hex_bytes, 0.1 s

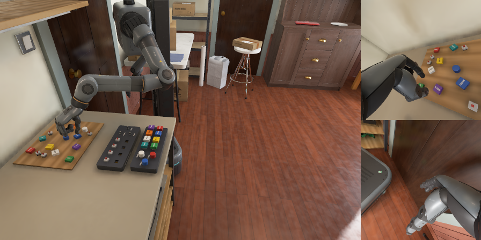R -395 900 1676, 23 97 8, -90 25 -35, 96, tips 17 -13 122, 29 106 123, 6 107 125, -18 107 121. L -455 565 696, -2 100 -1, 81 2 59, 14, tips 17 -25 123, 25 -68 125, 6 -44 75, -13 -40 67. Base. Camera 1468, 0 58 82, 100 -1 0

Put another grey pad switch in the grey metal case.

8008008008008008000008008008008008008008008008008008008008956F88237FA7FE750D8D800800800800800800800800800800800800800800800
